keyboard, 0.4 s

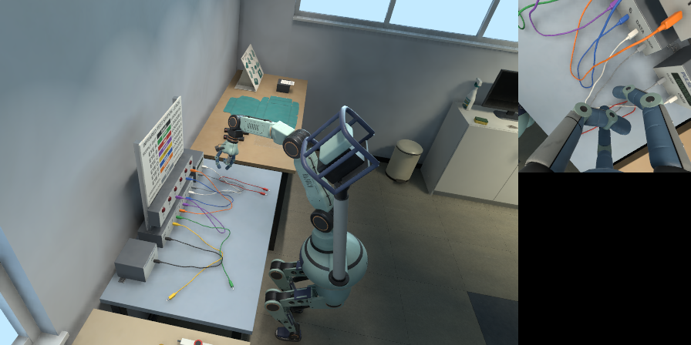R -76 1058 1388, -22 95 -23, -29 16 94, 32, tips 0 27 108, 20 11 147, -20 11 147. Base. Camera 1236, 6 61 79, 100 -10 0

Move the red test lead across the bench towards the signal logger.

> d52 f19 w3 k3 e29 l15 x1
